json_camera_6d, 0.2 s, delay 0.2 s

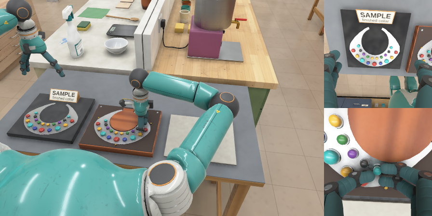R -80 72 996, -1 74 67, 3 -67 74, 6, tips 0 -13 129, 12 11 131, -12 8 130. L -457 -140 934, 0 74 67, 99 11 -11, 126, tips 0 75 145, 12 -74 147, -12 -74 147. Base. Camera 757, 0 -74 -67
{"right": {"position": [-0.080, 0.072, 0.996], "rotation": [-1.000, -0.024, 0.016, 0.028, -0.672, 0.740], "gripper": 0.006, "thumb": [0.000, -0.013, 0.129], "index": [0.012, 0.011, 0.131], "middle": [-0.012, 0.008, 0.130]}, "left": {"position": [-0.457, -0.140, 0.934], "rotation": [0.153, -0.664, 0.732, 0.988, 0.106, -0.110], "gripper": 0.126, "thumb": [0.000, 0.075, 0.145], "index": [0.012, -0.074, 0.147], "middle": [-0.012, -0.074, 0.147]}, "base": [0.000, 0.000, 0.000]}

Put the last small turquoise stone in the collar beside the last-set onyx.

{"right": {"position": [-0.080, 0.072, 0.996], "rotation": [-1.000, -0.024, 0.016, 0.028, -0.672, 0.740], "gripper": 0.012, "thumb": [0.000, -0.016, 0.129], "index": [0.012, 0.014, 0.131], "middle": [-0.012, 0.012, 0.130]}, "left": {"position": [-0.456, -0.140, 0.934], "rotation": [0.153, -0.664, 0.732, 0.988, 0.106, -0.110], "gripper": 0.126, "thumb": [0.000, 0.075, 0.145], "index": [0.012, -0.074, 0.147], "middle": [-0.012, -0.074, 0.147]}, "base": [0.000, 0.000, 0.000]}
